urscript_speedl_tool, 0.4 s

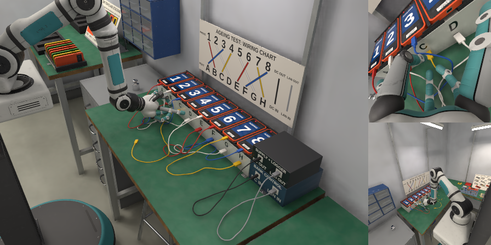R -79 800 1269, 73 49 49, -40 87 -27, 29, tips 0 -23 146, 113 -37 129, 13 18 146, -13 18 146, -113 -36 129. Base. Camera 861, -1 57 82, 100 1 0

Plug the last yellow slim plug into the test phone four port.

speedl(in_tool([0.010, 0.003, -0.121, -0.42, -0.20, -0.14]), a=5)
rq_move(210)
set_thumb([0.000, 0.000, 0.000])
set_index([0.000, 0.000, 0.000])
set_middle([-0.003, -0.003, 0.000])
set_ring([0.000, 0.000, 0.000])
set_little([0.000, 0.000, 0.000])
set_base([0.000, 0.000, 0.000])
